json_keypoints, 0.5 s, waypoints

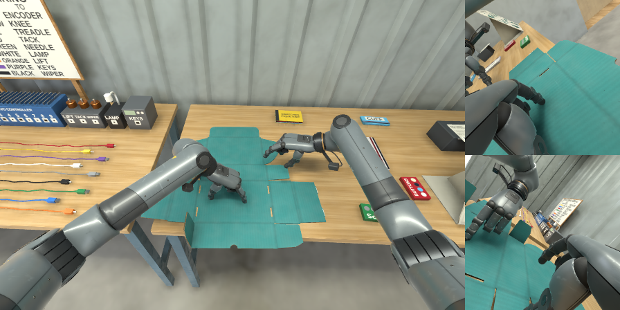R 648 -158 72, 14 43 -89, 26 85 45, 47, tips 17 4 124, 27 90 125, 6 44 75, -13 40 67. L 528 12 16, 1 -2 -100, 2 100 -2, 65, tips 17 10 122, 28 -99 125, 6 -44 75, -13 -40 67. Base. Head 0 46. Camera 128 0 627, 70 0 -72, 0 -100 0
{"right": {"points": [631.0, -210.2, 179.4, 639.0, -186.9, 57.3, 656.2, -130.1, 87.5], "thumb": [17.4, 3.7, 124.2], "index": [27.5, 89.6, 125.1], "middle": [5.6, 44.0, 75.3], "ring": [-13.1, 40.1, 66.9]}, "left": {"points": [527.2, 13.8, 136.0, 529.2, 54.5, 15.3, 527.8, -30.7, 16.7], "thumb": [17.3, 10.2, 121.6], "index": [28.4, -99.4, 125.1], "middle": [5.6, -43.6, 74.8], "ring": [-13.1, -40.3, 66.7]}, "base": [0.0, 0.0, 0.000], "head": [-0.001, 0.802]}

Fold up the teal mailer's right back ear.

{"right": {"points": [638.8, -215.6, 173.2, 641.8, -206.4, 49.1, 659.8, -146.5, 71.8], "thumb": [17.2, 4.2, 124.1], "index": [27.5, 89.7, 125.4], "middle": [5.6, 44.0, 75.6], "ring": [-13.1, 40.1, 67.1]}, "left": {"points": [527.5, 15.0, 125.9, 529.1, 50.0, 5.9, 528.0, -19.9, 5.9], "thumb": [16.5, 7.9, 121.9], "index": [27.8, -90.0, 127.1], "middle": [5.6, -43.8, 74.7], "ring": [-13.1, -40.3, 66.8]}}
